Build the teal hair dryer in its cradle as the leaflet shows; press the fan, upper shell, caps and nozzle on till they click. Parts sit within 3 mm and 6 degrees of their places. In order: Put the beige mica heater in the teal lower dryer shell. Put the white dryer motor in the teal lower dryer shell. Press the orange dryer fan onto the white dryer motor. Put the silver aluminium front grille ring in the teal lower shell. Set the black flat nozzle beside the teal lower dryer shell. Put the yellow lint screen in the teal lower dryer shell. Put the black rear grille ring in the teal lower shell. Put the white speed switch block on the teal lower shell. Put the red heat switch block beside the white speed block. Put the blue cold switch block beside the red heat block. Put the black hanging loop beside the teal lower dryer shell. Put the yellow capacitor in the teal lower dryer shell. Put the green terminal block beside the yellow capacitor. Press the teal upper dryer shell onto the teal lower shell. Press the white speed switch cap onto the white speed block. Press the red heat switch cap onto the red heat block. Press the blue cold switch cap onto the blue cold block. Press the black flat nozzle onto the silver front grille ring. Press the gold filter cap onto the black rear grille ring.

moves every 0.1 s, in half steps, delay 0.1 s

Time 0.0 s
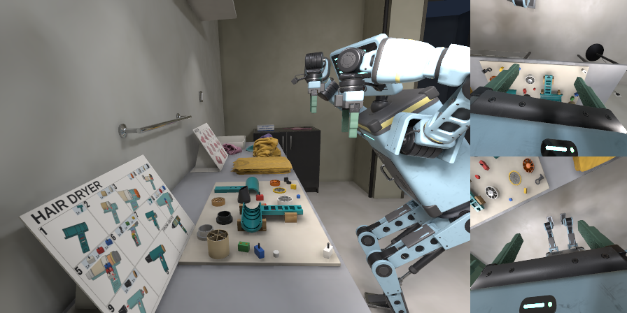C514 R589518522500600500525500597110e626492583 L588531435499600500475500403110e643494384

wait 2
L499500498500498500500
L500502494503496501500
L500504489504494500500
L501506485504492500500
L499508481506490500500e512518485
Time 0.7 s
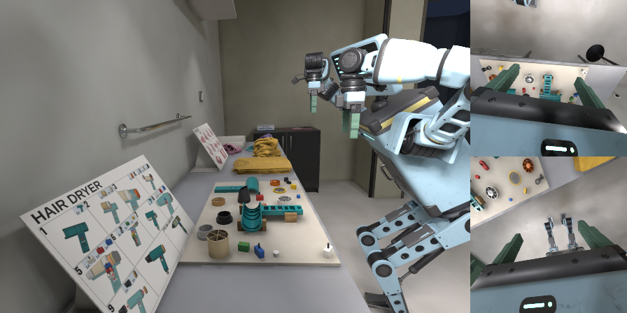C514 R589518522500600500525500597110e626492583 L588532434499600502478502402110e644496383

L501510478508488499500e515520484
L500512477509486501500e514528480
L500516477511486500500e511534477
L500520477512486498500e511538477
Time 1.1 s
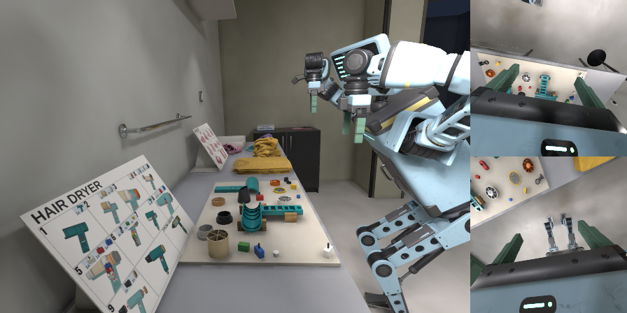C514 R589518522500600500524500597110e626493583 L588534429498600508487507401110e646501379

L498522477512484498500e508544476
L497526480514484497500e506548476
L496528484516484496500e502552478
L494532489516486496500e497554480
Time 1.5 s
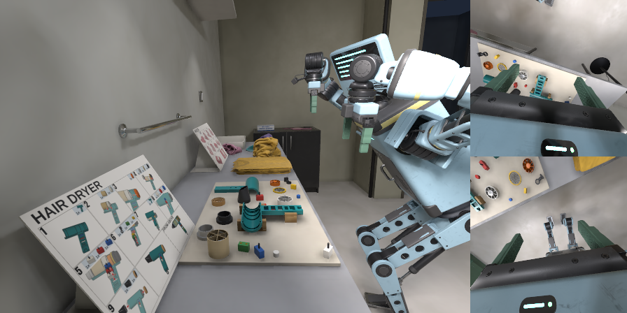C514 R589518522500600500524500597110e626492583 L588539424499598517498517402110e648511374

L492534495515488494500e491556482
L490536502515488494500e486558484
L488536509514490493500e478562487
L487536518512492493500e472556493
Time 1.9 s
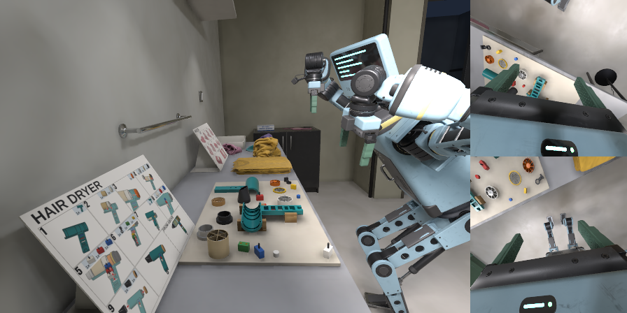C514 R589518522500600500524500597110e626492583 L586546423500596529509529405110e646523370

L486536525512496491500e465552498
L484534532510498492500e461552499
L482530539508498493500e453548505
L482526545506500493500
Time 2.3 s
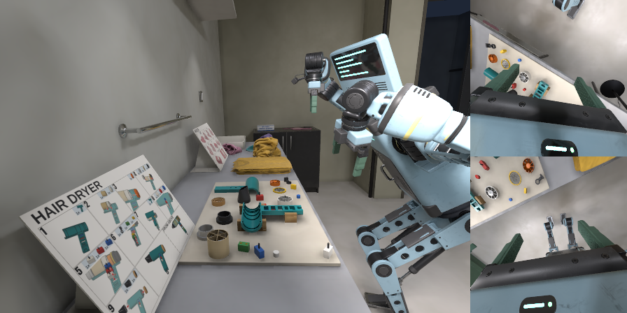C514 R589518522500600500524500597110e626492583 L583554428505592538515537408110e639535369

L484522549502502493500
Re501500502 L486518554500504494500e443524519
L485516557499506496500e444512521
L486512561495506498500e439502527
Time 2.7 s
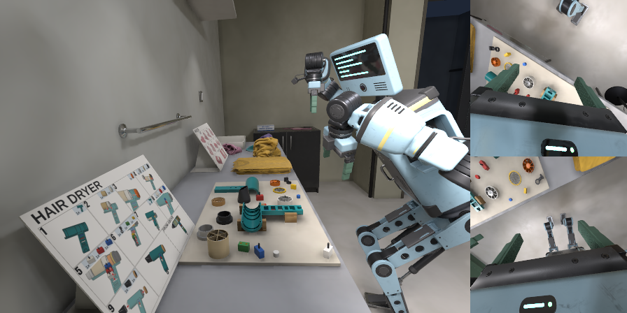C514 R589518522500600500524500597110e626492583 L579559440510591540515538409110e624543374

L487508558492506496500e440496529
L490504553491506499500e447488528
L493502550488504502500e450484531
L493500545486504503500e452478533
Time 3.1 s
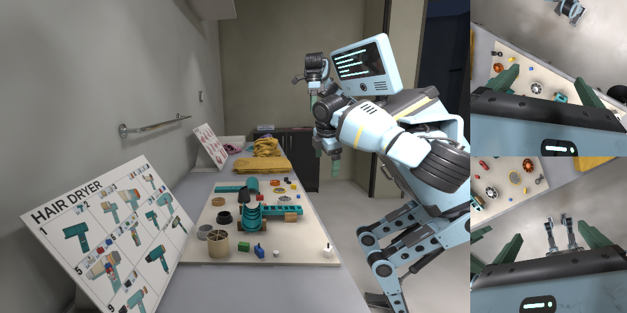C514 R589518522501600500525500597110e626493583 L577561451513593534512533406110e615542379

Re503496501 L494498541486504503500e459470532
L494498536484502504500e465468532
L497496531483502506500e469466531
L497496527483500506500e474464529
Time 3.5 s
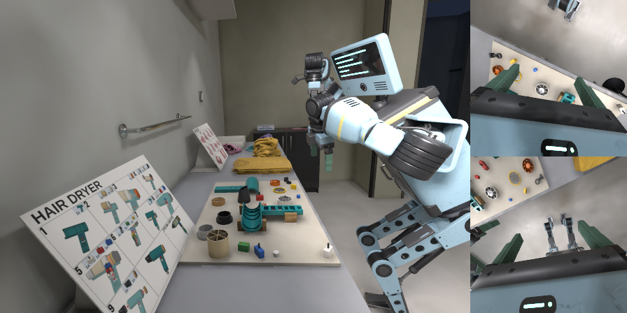C514 R589518522501600500525499597110e626492583 L575561460512597523509522403110e606536386

L496496523485500506500e478466527
L496494518486500507500e483468523
L497494516486498507500e487466522
L498496511488498507500e491468521
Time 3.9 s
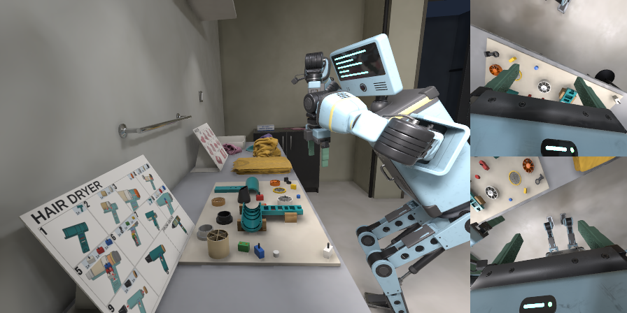C514 R589518522500600500524500597110e626492583 L575559466507599511508511401110e601529392

L495496508489498506500e494470517
L496496506491498505500e493480515
L498496505493500505500
L499498503495500504500e498488507
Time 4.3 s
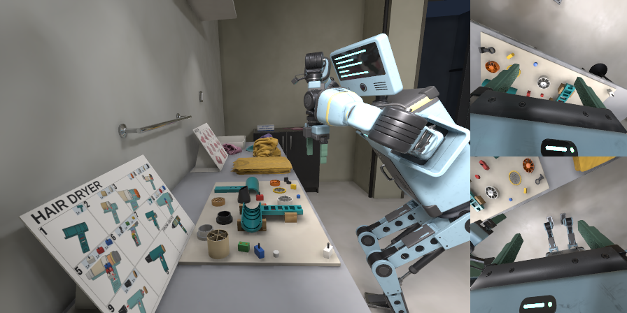C514 R589518522500600500524500597110e626492583 L574558468502600503509503400110e599522396

Le503486503
L501498502498500501500
hold
L500500500
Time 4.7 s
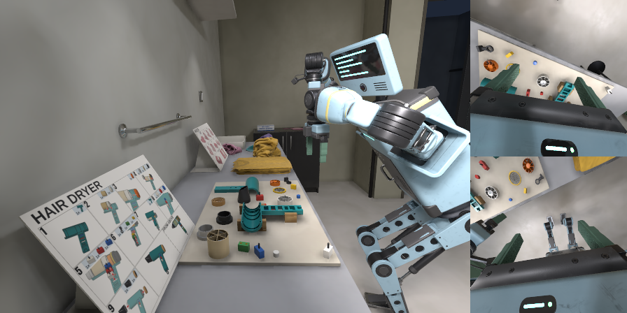C514 R589518522500600500525500597110e626492583 L574558468500600500509500400110e599520397

hold
hold
B500501500
B501503500
B502506500
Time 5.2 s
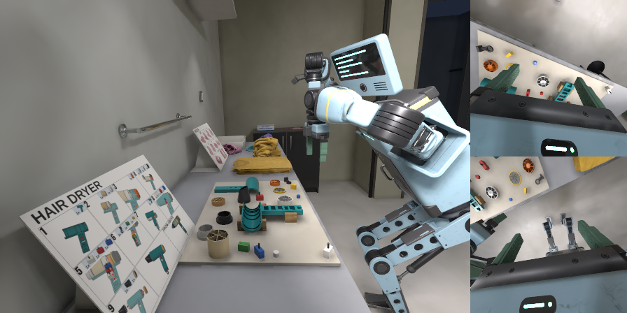C514 R589518522500600500524500597110e626492583 L574558468500600500509500400110e599520397

B502510501
B503513501
B504516501
B504519501
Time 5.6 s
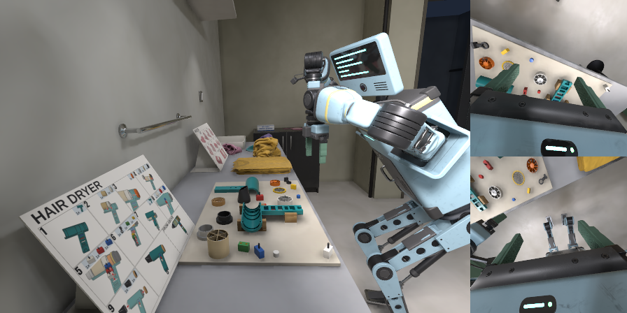C514 R587518518500600500524500597110e624492579 L572558463500600500509500400110e597520393

B505521501
B506524501
B506527502
B507529502
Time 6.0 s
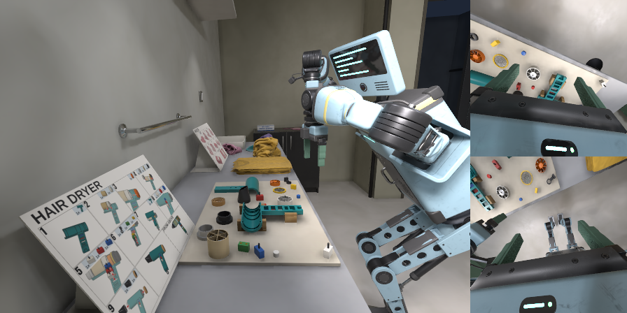C514 R582518509500600500524500597110e619492571 L567558454500600500510500400110e593520385

B507531502
B508533502
B508534502
B509536502
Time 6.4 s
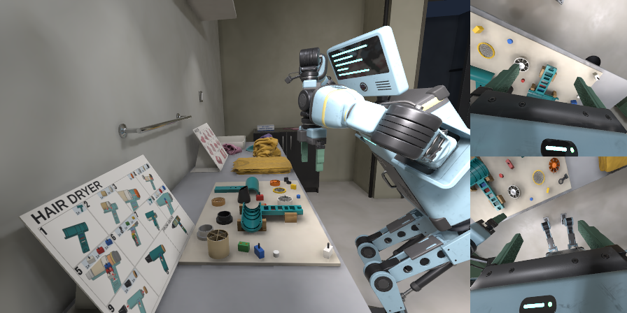C514 R576518495500600500523500597110e613492558 L561558441500600500510500401110e587520372

B509537502
B509538503
B509539503
B509539502
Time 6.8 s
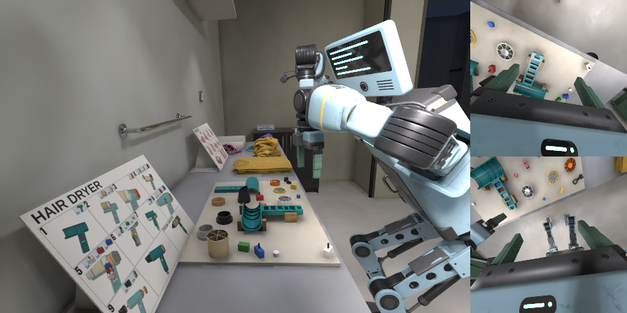C514 R568518479500600500523500597110e604492543 L553558425500600500511500401110e580520356

B509539502
B509539502
B509539503
B509538503
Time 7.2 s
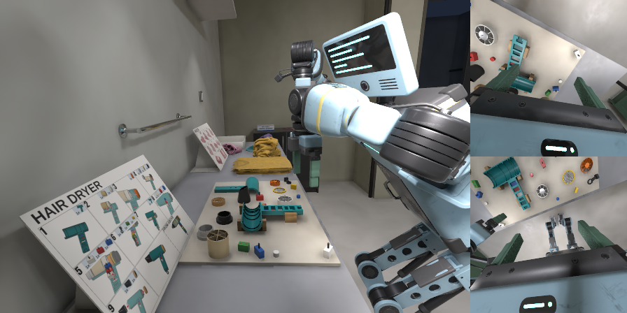C514 R560518463500600500522500598110e596492527 L546558408500600500512500401110e573520340

B509537502
B509536502
B508535502
B508533502
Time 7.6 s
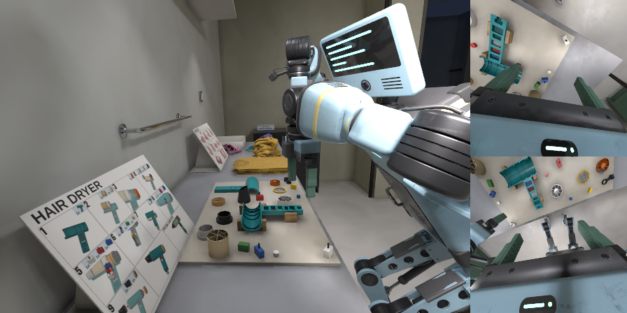C514 R552518447500600500521500598110e588492511 L538558393500600500513500401110e567520324

B507531502
B507529502
B507527501
B506524501
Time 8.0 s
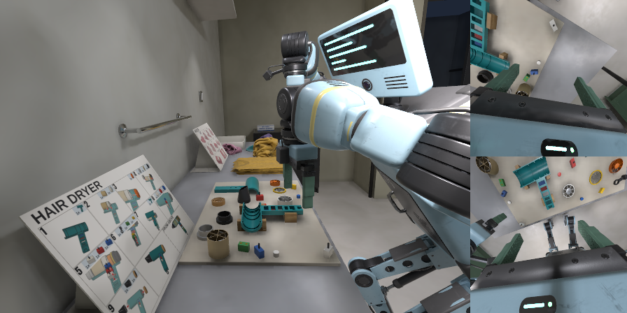C514 R546518434500600500521500598110e581492498 L533558379500600500513500401110e561520311

B505522501
B504519502
B504516501
B503513501
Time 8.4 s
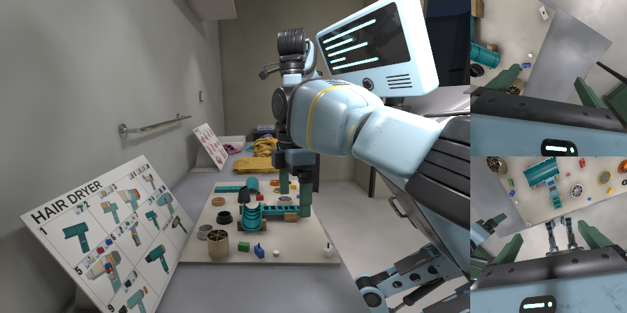C514 R542518425500600500520500598110e577492489 L529558370500600500514500401110e557520301

B502510501
B502507501
B501504500
hold
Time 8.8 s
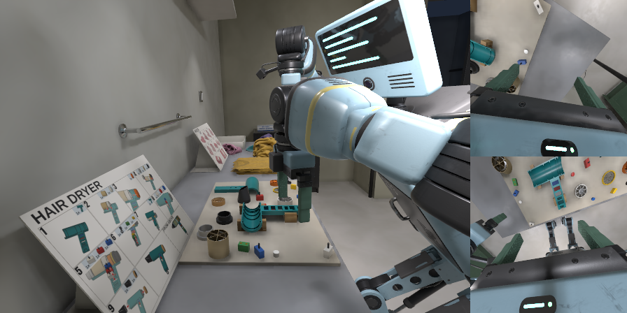C514 R540518421500600500520500598110e574492484 L527558366500600500514500401110e555520297

hold
hold
hold
hold
R495514498498498501465
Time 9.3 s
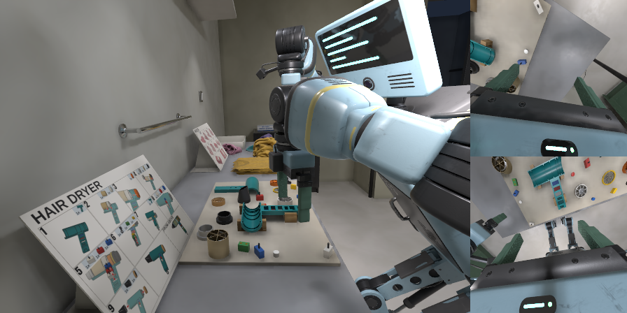C514 R540518422500600500520500598110e574492484 L527558367500600500514500401110e555520297

R490532495499494503500
R479558491498490505500
R472580487494488507500
R464596483493484509500
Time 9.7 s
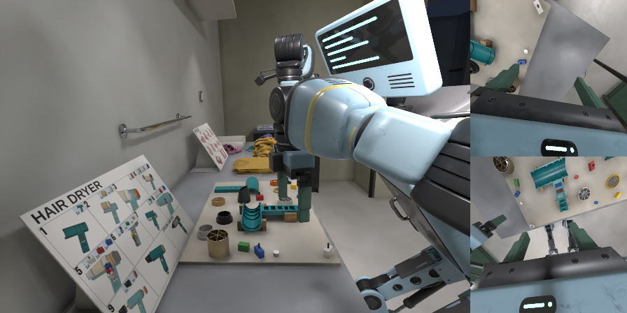C514 R538525420498600499516501599075e572496485 L527558367500600500514500401110e555520297

R456602480492480512500e474548516
R450602476492476514500
R445598473491474516500
R437592468490470519500
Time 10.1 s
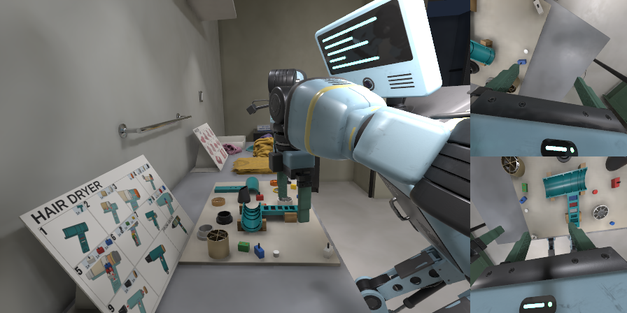C514 R529546416491599493501508600075e566506489 L527558367500600500514500401110e555520297

R430586466491466522500
R424578462491464527500
R416572458491462529500
R409564457492460531500
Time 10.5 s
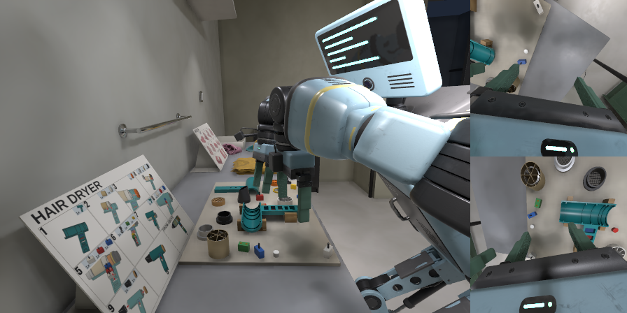C514 R514565409479596482475513596075e560520487 L527558367500600500514500401110e555520297

R407558457494460534500
R413552460495464534500
R422546463497468531500
R443534472498476524500
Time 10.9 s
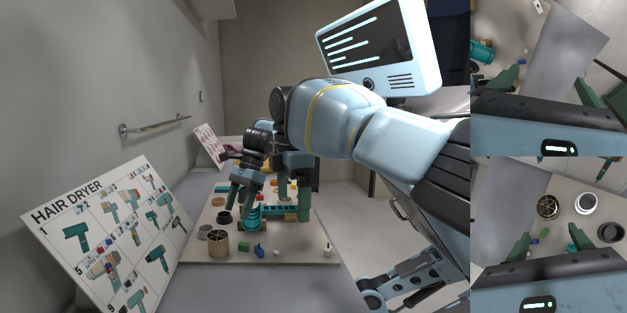C514 R495579399464588469446508584075e557532481 L527558367500600500514500401110e555520297

R464520483498486518500
R480508492499494509500
hold
hold
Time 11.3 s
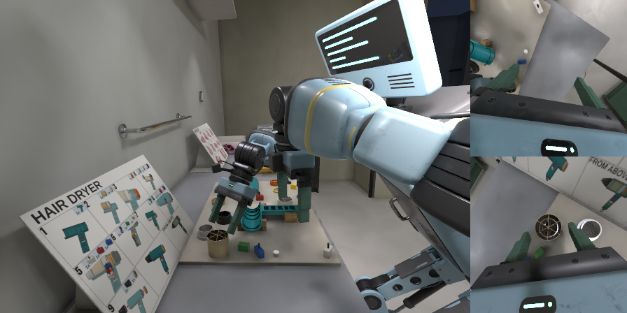C514 R486584395458583463435501576075e556538476 L527558367500600500514500401110e555520297

hold
hold
R500508500
R499518498501500502500
R499530496
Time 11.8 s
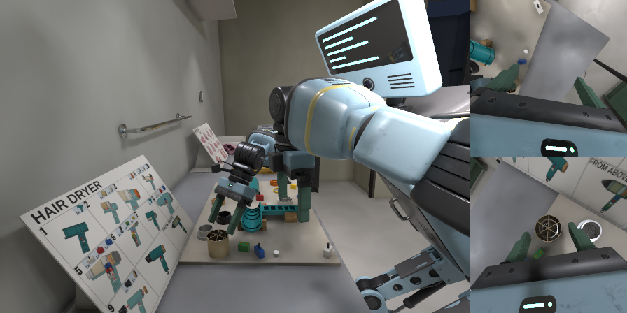C514 R486585395458583463435501576075e556539476 L527558367500600500514500401110e555520297

R499538496
R499542498498500501500
R499538498
R500528500
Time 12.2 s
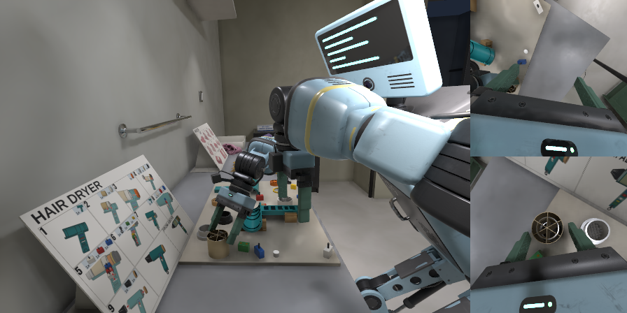C514 R485592394457582463435500576075e556543476 L527558367500600500514500401110e555520297

R500518500
hold
hold
R500500500
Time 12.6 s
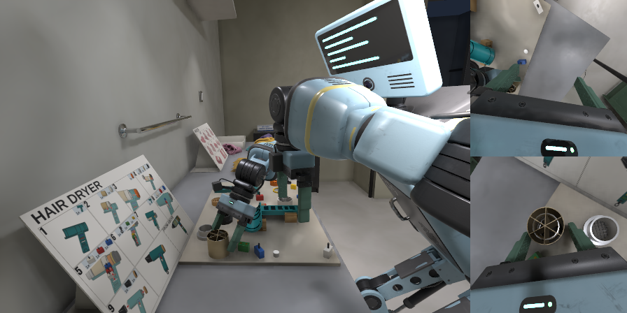C514 R485597394457582463435500576075e556545476 L527558367500600500514500401110e555520297

R500500500500500500478
hold
hold
hold
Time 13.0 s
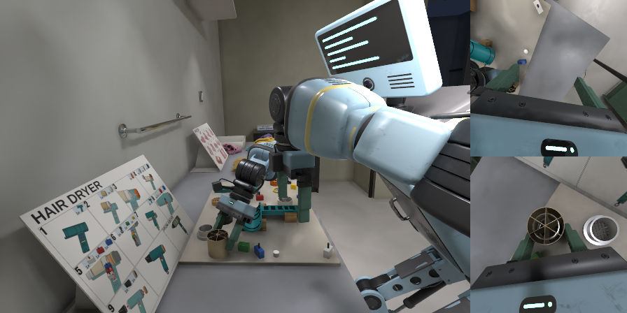C514 R485597394457582463435500576058e556545476 L527558367500600500514500401110e555520297

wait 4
R501490502499502498500
R503478503496506495500
R506468511488514490500
R511464517479524482500e502482533
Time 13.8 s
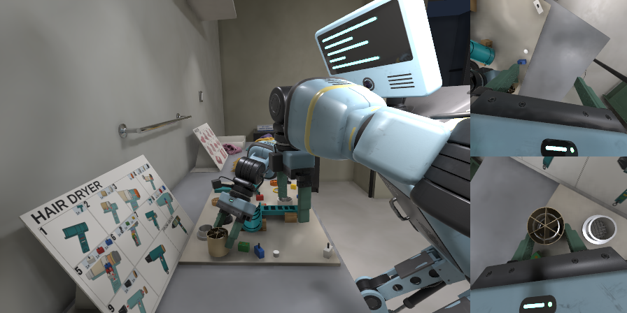C514 R485594394457582463437502577058e556544476 L527558367500600500514500401110e555520297

R518464525469536473500
R522472530463544464500
R523478534459546460500
R523480534461546457500
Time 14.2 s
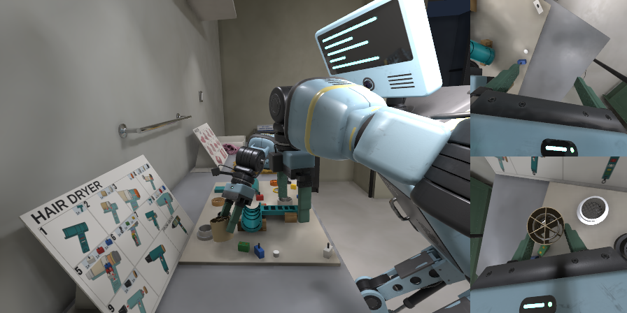C514 R489587400462581455461530587058e557542486 L527558367500600500514500401110e555520297

R525480533462548454500
R524480531464548454500
R523482534466546453500
R523484534467544450500
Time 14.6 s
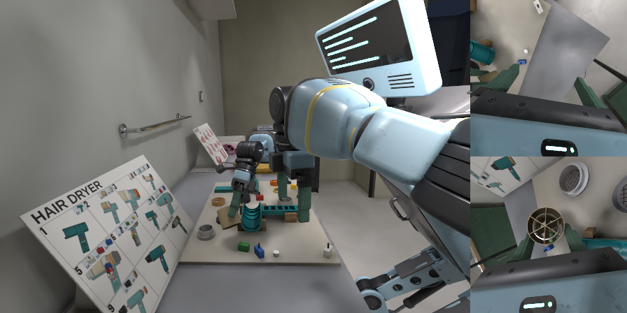C514 R494583407471578444508560579058e559545497 L527558367500600500514500401110e555520297

R523486534468544448500
R525492533468544448500e517510545
R525494533470542447500
R523496534471540445500
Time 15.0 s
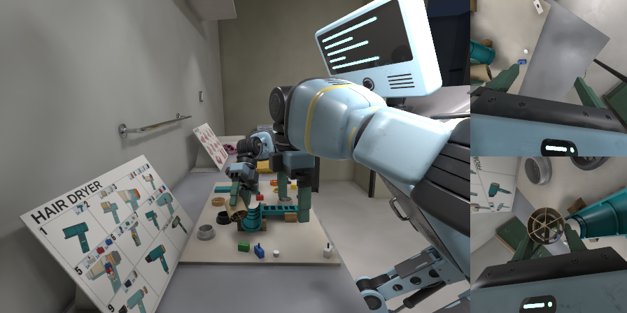C514 R500580414479572434555564553058e563547508 L527558367500600500514500401110e555520297

R523498534474540441500
R524500536476540441500
R523500534476538441500
R523502532477534443500
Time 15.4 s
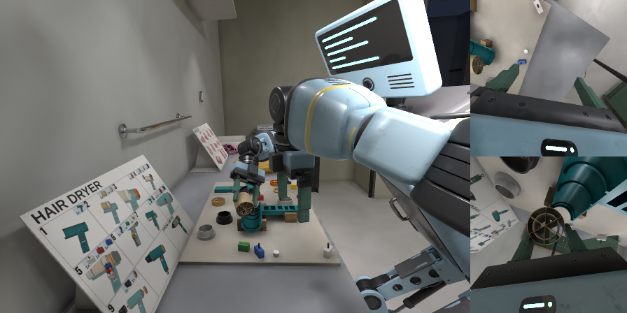C514 R505579422487565425590540519058e567551517 L527558367500600500514500401110e555520297

R519510527482528451500
R516518520488520462500
R509522512492512477500
R505520507496504489500
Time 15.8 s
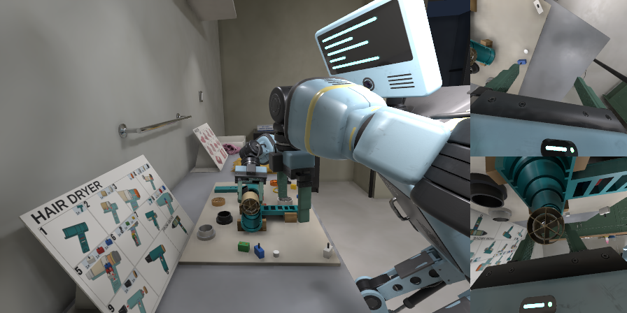C514 R509581428493558419600505495058e571555522 L527558367500600500514500401110e555520297

R501512502
R500504500500500500500
hold
hold
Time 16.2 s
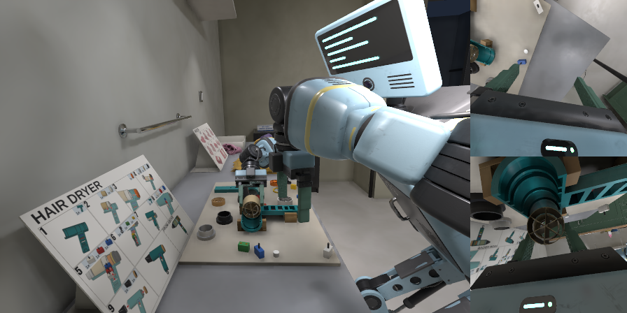C514 R510584428494556418600500493058e572558523 L527558367500600500514500401110e555520297

hold
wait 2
R499502485
R498506471502500499500e487492483
R498512473
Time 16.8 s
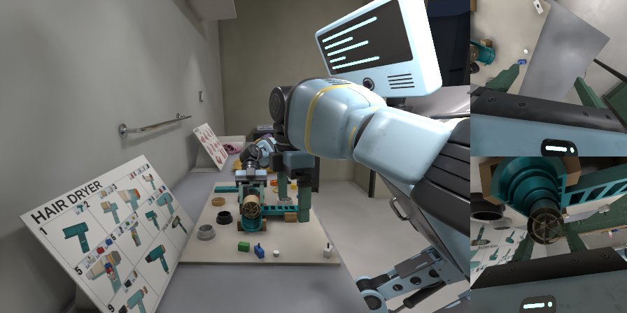C514 R510584426494557418600500493058e571557521 L527558367500600500514500401110e555520297

R498512482
hold
R499502498
hold
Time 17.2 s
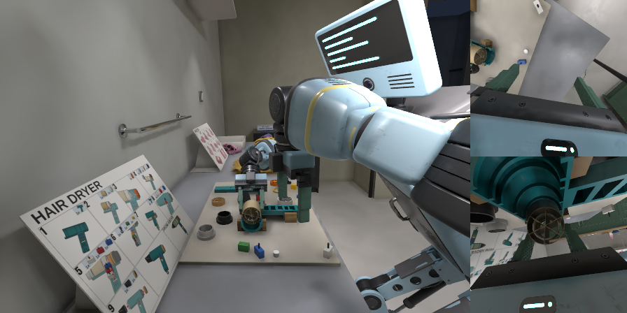C514 R509586423494557418600499493058e570557520 L527558367500600500514500401110e555520297

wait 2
R500502500
R500506500
R500508500
R500508500
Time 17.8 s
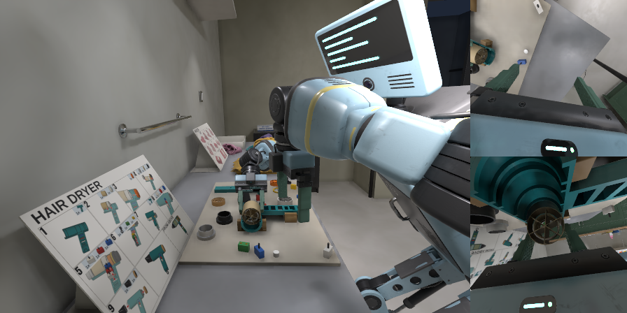C514 R509587423494557418600500493058e570558520 L527558367500600500514500401110e555520297

R500506500
hold
hold
hold
R500504500
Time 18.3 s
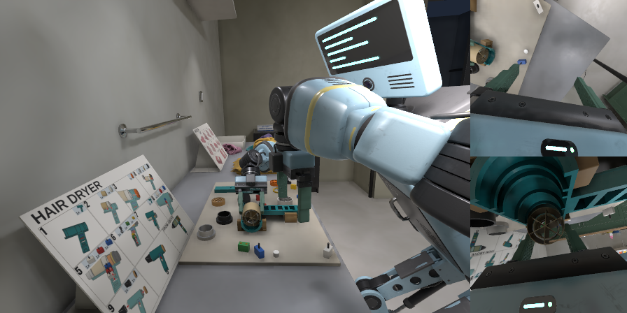C514 R509588423494557418600499493058e570558519 L527558367500600500514500401110e555520297

R500508500
R500508500
R500504500
hold
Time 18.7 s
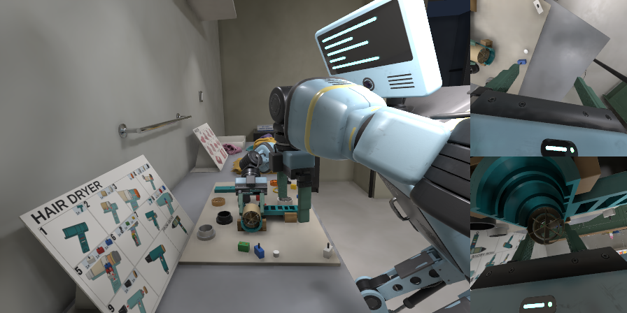C514 R509589423494557418600499493058e570559519 L527558367500600500514500401110e555520297

hold
R500500500500500500512
hold
hold
hold
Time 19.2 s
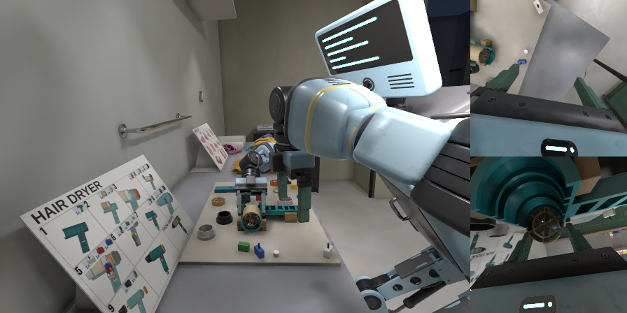C514 R509590423494557418600499493069e570559519 L527558367500600500514500401110e555520297

hold
hold
R500488500
R503476501501500502500
R507462506508500504500
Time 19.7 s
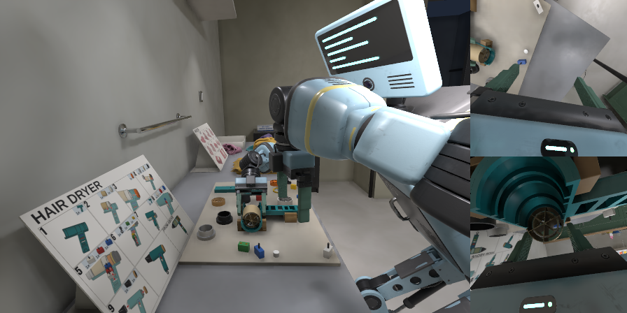C514 R509589423494557418600499493070e570559519 L527558367500600500514500401110e555520297

R514456514517498506506
R525464527531496510500
R536480540546494515500
R546492549556490518500
